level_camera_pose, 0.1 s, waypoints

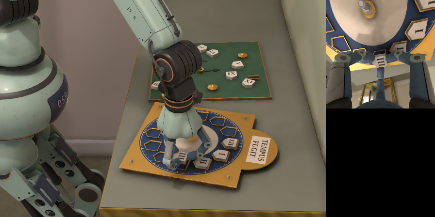R 0 745 858, -1 100 1, 53 1 -85, 27, tips 0 -23 132, 18 10 132, -17 10 132. Base. Camera 781, -3 57 82, 100 5 0
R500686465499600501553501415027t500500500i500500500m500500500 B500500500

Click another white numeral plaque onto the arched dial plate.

R500687465499600500553501415012t500509495i492490493m508494495 B499501500
